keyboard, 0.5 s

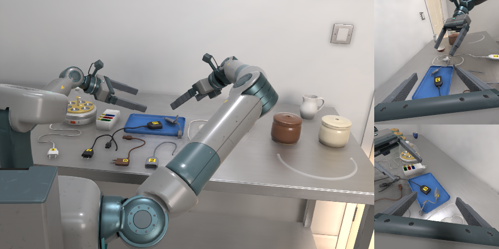R 29 560 1481, -56 66 50, 67 0 74, 128. L -152 556 1465, 85 39 35, 33 13 -94, 128. Camera 691, 2 40 91, 100 -5 0

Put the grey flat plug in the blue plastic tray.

esc
